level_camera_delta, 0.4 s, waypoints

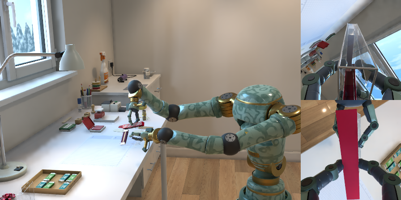R -89 456 1573, -6 83 -55, -56 -48 -67, 11, tips 0 -11 95, 0 10 96. L -93 502 1533, -81 19 56, -54 -63 -56, 8, tips 0 10 95, 0 -9 96. Camera 636, -1 22 98, 100 3 0

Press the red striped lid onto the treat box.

R504504499495502503489t500522488i500470478 L500500500500500500492t500480488i500530478
